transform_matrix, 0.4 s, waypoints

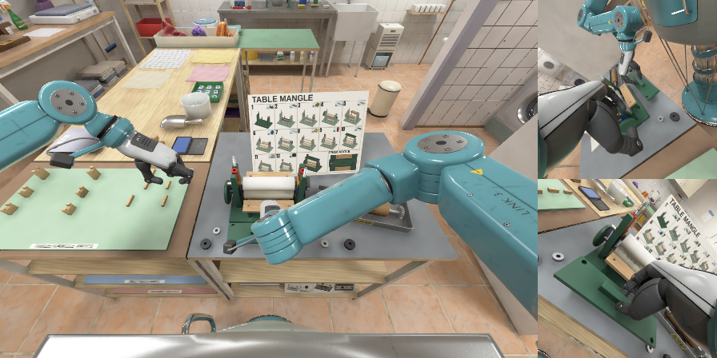R 357 0 96, 0 0 -100, 100 -1 0, 10, tips 15 33 124, 22 58 125, 5 59 126. L 414 231 222, 0 0 -100, 1 100 0, 23, tips 16 -21 107, 17 -73 108, 6 -43 74. Base. Head 0 50. Camera 117 0 595, 64 0 -77, 0 -100 0
right matrix: 0.012 1.000 0.002 0.357 1.000 -0.012 0.002 0.000 0.002 0.002 -1.000 0.096; gripper: 0.010; thumb: 0.015 0.033 0.124; index: 0.022 0.058 0.125; middle: 0.005 0.059 0.126
left matrix: -1.000 0.006 -0.003 0.414 0.006 1.000 0.004 0.231 0.003 0.004 -1.000 0.222; gripper: 0.023; thumb: 0.016 -0.021 0.107; index: 0.017 -0.073 0.108; middle: 0.006 -0.043 0.074
base: 0.000 0.000 0.000
head: -0.001 0.874

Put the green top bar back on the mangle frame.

right matrix: 0.012 1.000 0.002 0.397 1.000 -0.012 -0.001 0.000 -0.001 0.002 -1.000 0.235; gripper: 0.000; thumb: 0.017 0.055 0.115; index: 0.020 0.043 0.119; middle: 0.005 0.051 0.122
left matrix: -1.000 0.006 -0.002 0.413 0.006 1.000 0.004 0.231 0.002 0.004 -1.000 0.222; thumb: 0.016 -0.020 0.107; index: 0.016 -0.073 0.108
head: -0.003 0.874
